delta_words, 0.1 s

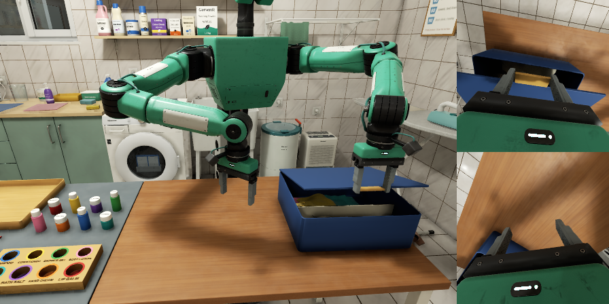R 23 422 678, 0 100 0, -79 0 61, 89. L 380 367 622, 0 100 -5, -100 0 -4, 70. Base. Camera 1391, 0 39 92, 100 0 0

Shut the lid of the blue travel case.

R right 0 L down 26 near 7 tipaway 0 close 5 B500500500
